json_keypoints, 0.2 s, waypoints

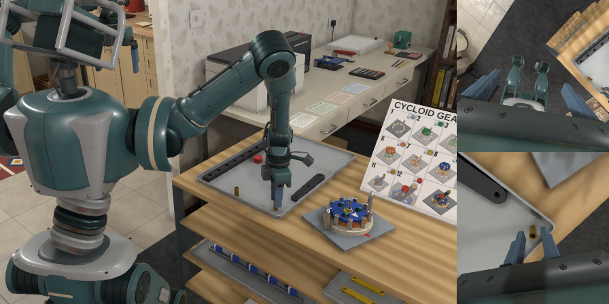R 216 -481 42, -1 0 -100, -93 -36 1, 28. L 351 28 372, 0 0 -100, 0 -100 0, 110. Base. Camera -868 -559 780, 86 17 -47, 19 -98 -1
{"right": {"points": [216.6, -481.5, 161.8, 238.1, -472.5, 41.7, 193.2, -489.6, 41.9]}, "left": {"points": [351.2, 27.6, 491.7, 351.2, -37.5, 371.7, 351.2, 92.5, 371.6]}, "base": [0.0, 0.0, 0.000]}

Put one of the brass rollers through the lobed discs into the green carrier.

{"right": {"points": [215.8, -481.2, 159.9, 224.7, -477.4, 39.9, 206.0, -484.3, 40.0]}, "left": {"points": [351.0, 27.6, 491.9, 351.0, -37.4, 371.9, 351.0, 92.6, 371.8]}, "base": [-0.3, 0.2, -0.001]}
